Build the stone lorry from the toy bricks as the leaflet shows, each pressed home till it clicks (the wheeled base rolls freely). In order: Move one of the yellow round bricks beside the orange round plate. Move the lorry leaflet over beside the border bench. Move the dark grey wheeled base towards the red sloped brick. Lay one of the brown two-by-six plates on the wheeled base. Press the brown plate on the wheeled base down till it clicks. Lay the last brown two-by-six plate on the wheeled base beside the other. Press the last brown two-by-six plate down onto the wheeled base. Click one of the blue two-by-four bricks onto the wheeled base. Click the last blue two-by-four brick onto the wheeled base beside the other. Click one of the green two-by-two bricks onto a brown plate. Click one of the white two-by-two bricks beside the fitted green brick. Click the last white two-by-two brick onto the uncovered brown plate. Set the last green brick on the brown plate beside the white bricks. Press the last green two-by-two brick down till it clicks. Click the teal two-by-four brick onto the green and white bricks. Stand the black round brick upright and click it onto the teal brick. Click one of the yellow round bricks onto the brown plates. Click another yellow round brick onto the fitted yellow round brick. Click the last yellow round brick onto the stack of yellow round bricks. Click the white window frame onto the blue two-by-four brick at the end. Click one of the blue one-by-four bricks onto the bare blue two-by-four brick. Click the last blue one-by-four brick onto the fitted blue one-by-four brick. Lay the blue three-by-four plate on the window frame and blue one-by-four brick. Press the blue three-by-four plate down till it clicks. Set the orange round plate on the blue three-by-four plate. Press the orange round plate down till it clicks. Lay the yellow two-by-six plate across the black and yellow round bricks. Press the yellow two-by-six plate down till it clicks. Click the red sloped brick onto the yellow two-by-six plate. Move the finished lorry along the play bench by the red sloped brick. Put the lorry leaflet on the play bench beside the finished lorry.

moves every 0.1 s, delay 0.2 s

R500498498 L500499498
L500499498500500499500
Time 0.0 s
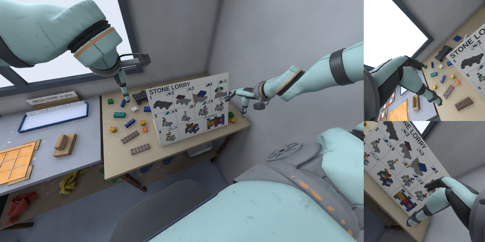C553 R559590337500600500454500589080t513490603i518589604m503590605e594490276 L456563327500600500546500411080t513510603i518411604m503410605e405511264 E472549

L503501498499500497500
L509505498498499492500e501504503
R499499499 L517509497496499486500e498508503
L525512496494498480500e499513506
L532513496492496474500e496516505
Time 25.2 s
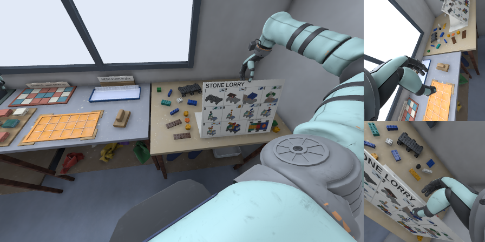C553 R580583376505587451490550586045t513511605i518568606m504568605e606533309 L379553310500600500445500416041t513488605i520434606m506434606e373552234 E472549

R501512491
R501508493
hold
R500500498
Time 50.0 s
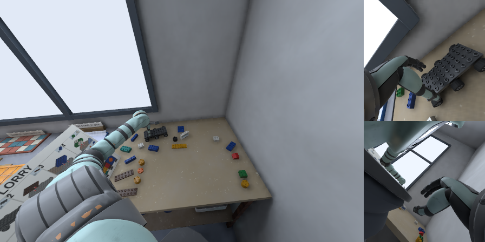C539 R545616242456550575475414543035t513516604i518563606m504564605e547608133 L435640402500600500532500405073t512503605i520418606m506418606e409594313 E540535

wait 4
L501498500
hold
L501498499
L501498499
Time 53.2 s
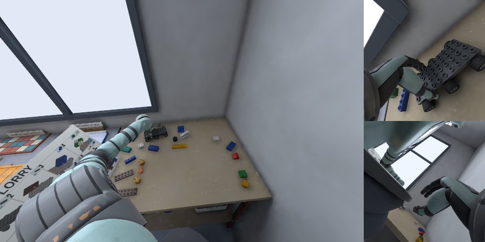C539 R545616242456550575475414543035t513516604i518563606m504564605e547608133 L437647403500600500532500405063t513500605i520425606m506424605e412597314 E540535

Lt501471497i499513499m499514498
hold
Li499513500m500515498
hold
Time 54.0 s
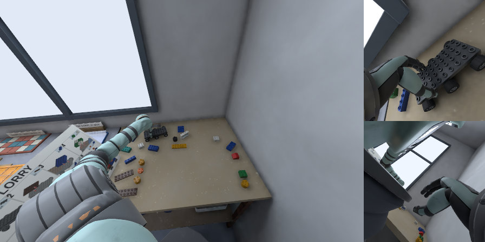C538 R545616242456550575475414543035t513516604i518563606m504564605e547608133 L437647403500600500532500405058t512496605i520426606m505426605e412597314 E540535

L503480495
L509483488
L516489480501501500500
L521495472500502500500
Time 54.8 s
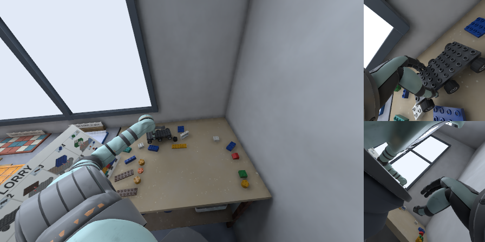C538 R545616242456550575475414543035t513516604i518563606m504564605e547608133 L446639392499600501529501404058t512497605i519426606m505426605e408598309 E540535

L527499464499503500500
L528499465499503500500
L528499465500503500500
L528499464500503500500e507512491
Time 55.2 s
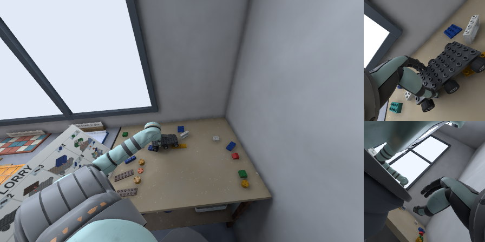C538 R545616242456550575475414543035t513516604i518563606m504564605e547608134 L459639375500600501524501403058t512497605i519426606m505426605e408603303 E540535

L527498465
L527498465499502499500
L527499465499503499500
L527499466499503500500
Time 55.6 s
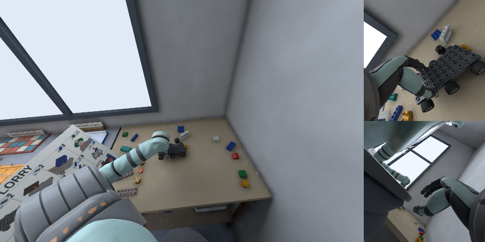C538 R545616242456550575475414543035t513516604i518563606m504564605e547608134 L471639359500600501521501402058t512497605i519426606m506426605e412609299 E540535

L526498467500503500500e518516490
L523498470500503500500e517514490
L520500474e516513489
L514504481499501500500
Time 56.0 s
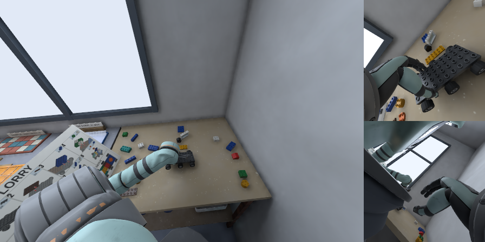C538 R545616242456550575475414543035t513516604i518563606m504564605e547608134 L481639346500600501517501401058t512497605i519426606m506426605e419617294 E540535

L509508488
L505511494
L502512498500501499500
L500510499
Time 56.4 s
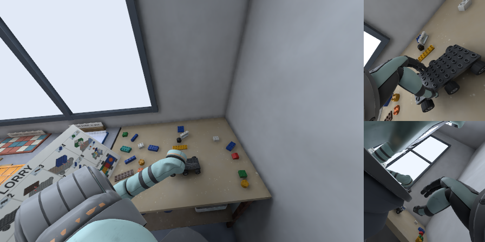C538 R545616242456550575475413543035t513516604i518563606m504564605e547608134 L488642337500600500515500401058t512497605i519426606m506426605e424621290 E540535

L499508500500500500500t501480499i500510500m500511499
Lt500493500i500503500m500504500
Lt500501500i500499500m500499500
L500500500t500501500i500499500m500499500
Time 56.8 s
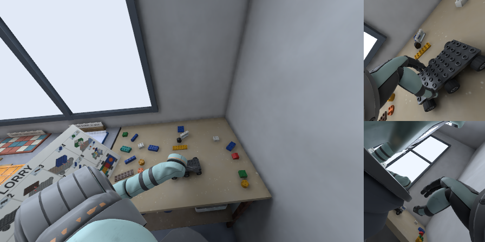C538 R545616242456550575475414543035t513516604i518563606m504564605e547608134 L488647337500600500514500401058t513497605i520426606m506426605e422620290 E540535

Lt500502500i500498500m500498500
Lt500502500i500498500m500498500
Lt500504500i500495500m500494500
Lm500494500
hold
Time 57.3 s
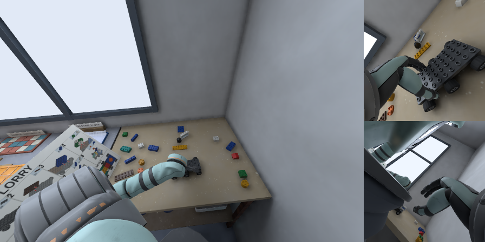C538 R545616242456550575475414543035t513516604i518563606m504564605e547608134 L488647337500600500515500401064t512500605i520423606m506424605e422620290 E540535

Li500498500
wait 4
L500499500
hold
hold
L499493500
L499487500
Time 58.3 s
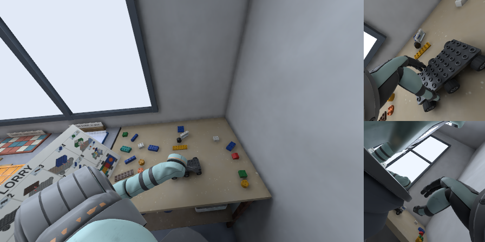C538 R545616242456550575475414543035t513516604i518563606m504564605e547608134 L488647337500600500515500401073t512503605i520418606m506418605e422620290 E540535

L500485500e505502500
L501486499e505502501
L500491500
L500496500
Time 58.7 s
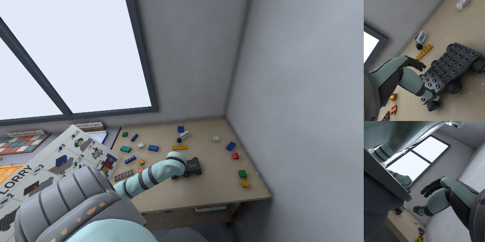C538 R545616242456550575475414543035t513516604i518563606m504564605e547608134 L488644337500600500514500401073t512503605i520418606m506418605e423620290 E540535

hold
hold
hold
Le509509485
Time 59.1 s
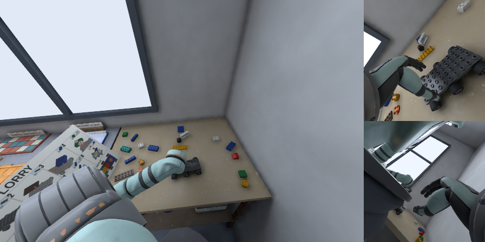C538 R545616242456550575475414543035t513516604i518563606m504564605e547608134 L488641337500600500515500401073t512503605i520418606m506418605e424621290 E540535

Le520517470
Le525517466
Le527514467
Le528511468
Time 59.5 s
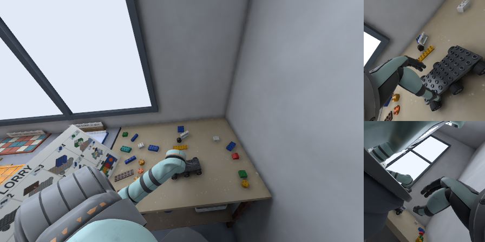C538 R545616242456550575475414543035t513516604i518563606m504564605e547608134 L488641337500600500514500401073t512503605i520418606m506418605e429624283 E540535

Le527508472
hold
hold
hold
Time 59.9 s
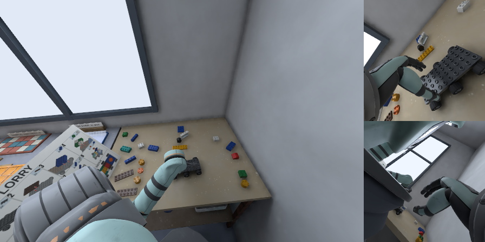C538 R545616242456550575475413543035t513516604i518563606m504564605e547608134 L488641337500600500514500401073t512503605i520418606m506418605e441629270 E540535

Lm500501500
Lt500502500i498498500m499509500
Lt500504499i496495499m498531488
Lt500506499i494494498m499542468
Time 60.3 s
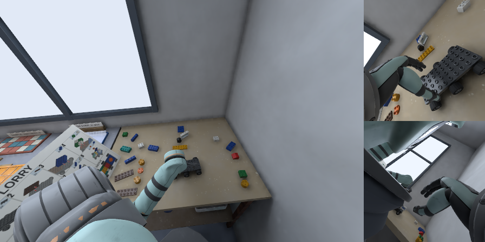C538 R545616242456550575475414543035t513516604i518563606m504564605e547608134 L488641337500600500514500401072t512503605i520418606m506418605e441630269 E540535

Lt501505499i495496498m500533462
Lm501515473
hold
Lt500501500m501502494
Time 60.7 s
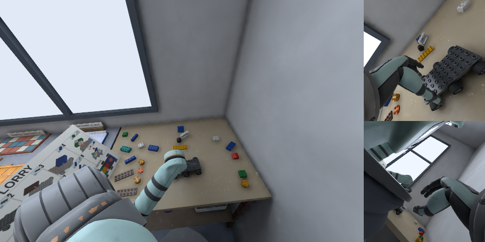C538 R545616242456550575475413543035t513516604i518563606m504564605e547608134 L488641337500600500514500401060t513510604i514412604m504461572e441630269 E540535

Lm500500496
Lt500499500i500504501m500500497
L498499500500502500500t500493501i500511497
L496499499500504500500t500490499i500517489
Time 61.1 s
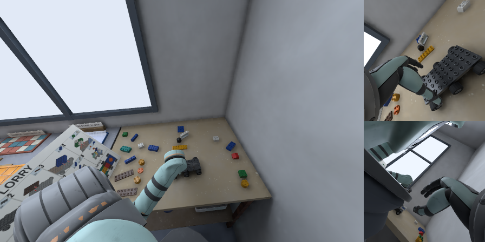C538 R545616242456550575475413543035t513516604i518563606m504564605e547608134 L488641337500600500514500401060t513511603i513412604m505463563e441630269 E540535

L492499499500508500500t500488494i500514487e477495504
L488499499500513500500t499487487i500510490e466491507
L485499499500516500500t500489488i500503496e460487506
L483498499500518500500t500490492i500503499e457483506
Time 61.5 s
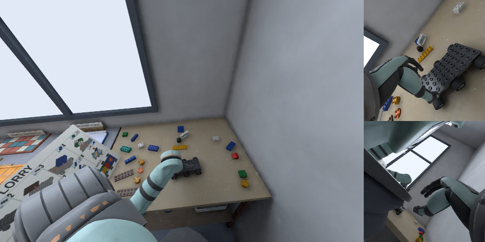C538 R545616242456550575475413543035t513516604i518563606m504564605e547608134 L486641337500600501508501400041t513500603i513429595m505463563e436629270 E540535

L483499498499518500500t500500501i500502500e455479506
L483499498499518499500t500496501i501510499m500500498e456476505
L483499499500518499500t500497498i500503500m500500499
L484499499500518500500t500492496i500504499m500500499
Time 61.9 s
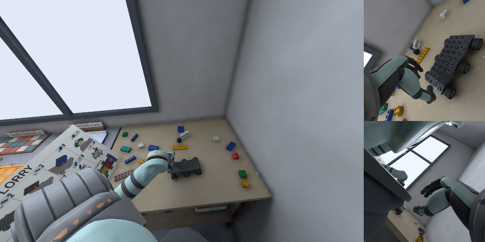C538 R545616242456550575475413543035t513516604i518563606m504564605e547608134 L479641336500600500482500402027t513488592i513434591m505463563e418621273 E540535

L484498498500519500500t500503498i500497500m500500501
L483498498500519500500t500500499i500498501
L483499499500518500500t500501500
L483499499500518500500t501499500
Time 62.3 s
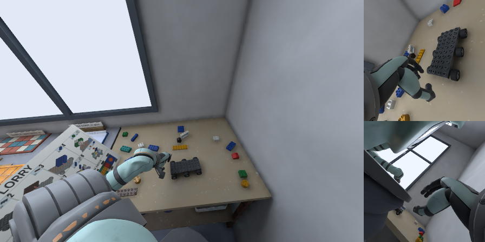C538 R545616242456550575475413543035t513516604i518563606m504564605e547607134 L471640335500600500451500413022t513486590i514438591m505463562e400609274 E540535

L484499498500518500500t500499500
L484500498499518500500
L484500498499518500500
L484500499500519500500e486468507
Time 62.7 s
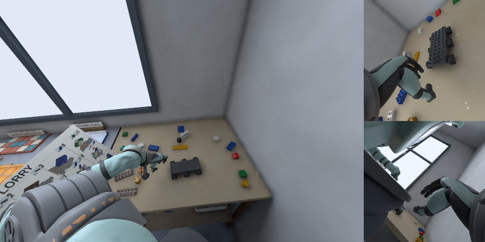C538 R545616242456550575475413543035t513516604i518563606m504564605e548607134 L463640335500600500429500429022t514485590i514436592m505463562e389594275 E540535

L484500499500519500500e488469507
L483500498500518500500e492472508
L483500498500518500500e494476507
L484500499500519500500e496481507
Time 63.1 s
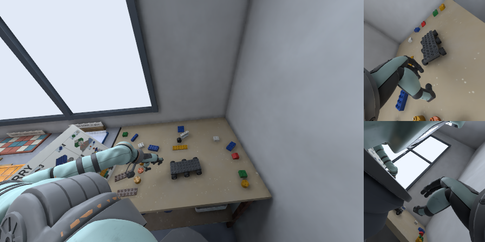C538 R545616242457550575475414543035t513516604i518563606m504564605e548608134 L456641334500600500412500452022t513485590i514436592m505463562e382580278 E540535

L484501498500519500500e498489504
L484501498500518500500e500498501
L484501498500518500500
L484501498500519501500
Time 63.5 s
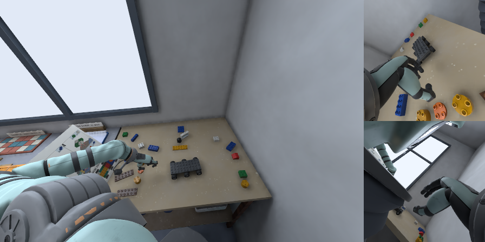C538 R545616242457550575475414543035t513516604i518563606m504564605e548608134 L449642333501600500403501475022t513485590i514436592m505463562e380572281 E540535

L484501498500519501500
L485502499500519500500
L485502499500518500500
L484502498500518501500
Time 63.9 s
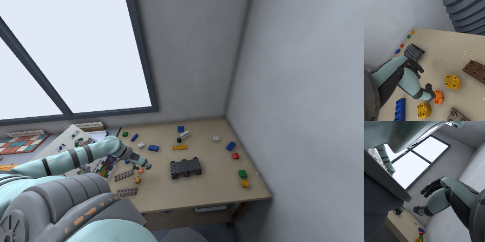C538 R545616242457550575475414543035t513516604i518563606m504564605e548608134 L441643333500600500400500507022t513485590i514436592m505463562e381572281 E540535

L484502498500519501500
L484502498500519501500
L484502498499518501500
L484502498499518500500
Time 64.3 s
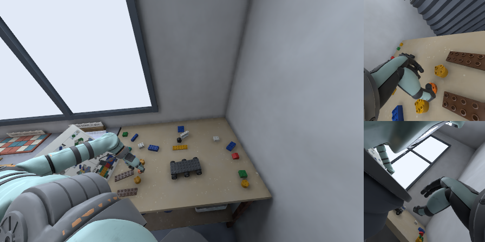C538 R545616242457550575475414543035t513516604i518563606m504564605e548608134 L434644332501600501406500535022t513485590i514436592m505463562e381572284 E540535

L484502499500518500500
L484503498500518501500
L485503498500518501500
L485502498500518501500
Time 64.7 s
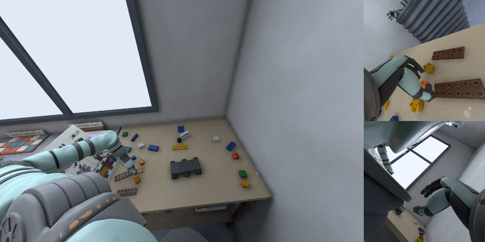C538 R545616242457550575475414543035t513516604i518563606m504564605e548608134 L426646331501600500419501559022t513485590i514436592m505463562e383572288 E540535

L484502498500518501500
L484502499500519500500
L485502499500517500500
L487502498500515501500
